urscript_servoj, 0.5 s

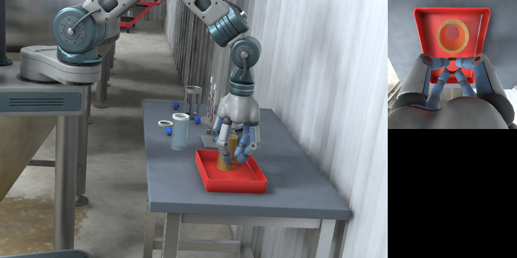R joints 68 -36 39 98 0 43 26, 474 -373 71, 0 0 -100, 53 -84 0, 27, tips 0 -23 157, 23 0 157, 0 23 157, -23 0 158. Torso joints 586. Camera -151 -1603 577, 36 88 -31, 93 -35 10
servoj([1.1874, -0.6302, 0.6823, 1.7133, -0.0026, 0.7439, 0.4510])
rq_move(212)
set_thumb([0.000, -0.023, 0.157])
set_index([0.023, 0.000, 0.157])
set_middle([0.000, 0.023, 0.157])
set_ring([-0.023, 0.000, 0.158])
set_torso([0.586])

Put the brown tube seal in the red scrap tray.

servoj([1.1759, -0.6152, 0.7808, 1.7047, -0.0024, 0.6536, 0.4469])
rq_move(235)
set_thumb([0.000, -0.019, 0.155])
set_index([0.017, 0.000, 0.154])
set_middle([0.000, 0.016, 0.154])
set_ring([-0.015, 0.000, 0.154])
